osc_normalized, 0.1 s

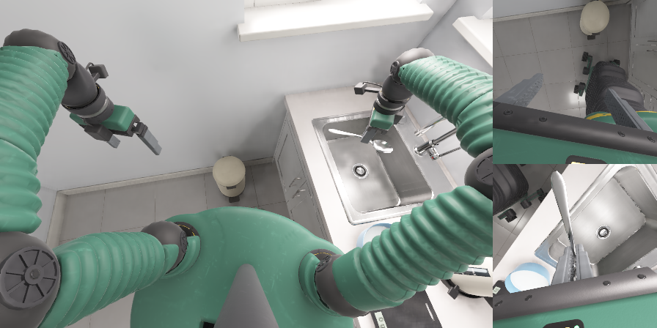R 498 -320 1182, -5 -17 -98, 97 -26 -1, 7. L 291 350 1280, 0 0 -100, 0 -100 0, 110. Base. Camera 94 12 1740, 39 7 -92, 18 -98 0

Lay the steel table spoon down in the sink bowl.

[0.000, 0.000, 0.000, 0.000, 0.000, 0.000, 1.00, 0.000, 0.000, 0.000, 0.000, 0.000, 0.000, -1.00, 0.040, 0.014, 0.000]
